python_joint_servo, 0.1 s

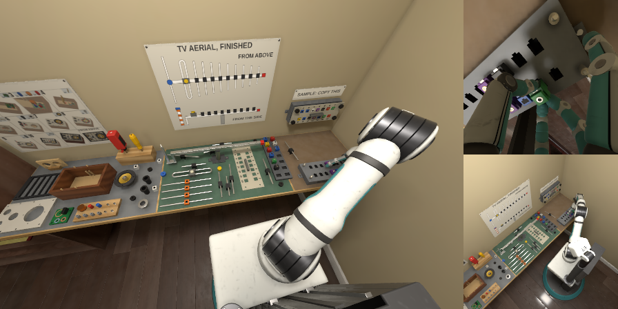R joints 62 42 84 1 56 122, 351 -538 66, 1 3 -100, -100 8 0, 18, tips 0 -20 145, 89 -29 145, 7 14 144, -7 14 144, -89 -29 145. Torso joints 665. Base. Camera 16 166 758, 63 -14 -77, -23 -97 0
arm.servo_j([1.083, 0.726, 1.461, 0.024, 0.978, 2.128])
arm.gripper.move(0.018)
arm.move_thumb(0.000, -0.020, 0.145)
arm.move_index(0.089, -0.029, 0.145)
arm.move_middle(0.007, 0.014, 0.144)
arm.move_ring(-0.007, 0.014, 0.144)
arm.move_little(-0.089, -0.029, 0.145)
torso.move(0.665)
base.move(0.000, 0.000, 0.000)

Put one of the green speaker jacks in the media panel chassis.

arm.servo_j([1.083, 0.743, 1.465, 0.024, 0.956, 2.128])
arm.gripper.move(0.023)
arm.move_thumb(0.000, 0.018, 0.112)
arm.move_index(0.090, -0.029, 0.145)
arm.move_middle(0.010, -0.017, 0.126)
arm.move_ring(-0.009, -0.019, 0.124)
arm.move_little(-0.089, -0.029, 0.144)
